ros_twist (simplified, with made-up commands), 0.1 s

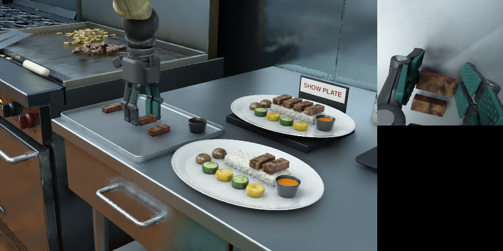R 867 -152 37, 0 0 -100, 100 5 0, 54. Camera 242 -1113 458, 58 72 -37, 78 -62 2

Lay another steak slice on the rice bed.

twist: {linear: {x: 0.016, y: -0.119, z: 0.158}, angular: {x: 0.00, y: 0.00, z: 0.00}}
gripper: {position: 0.052}
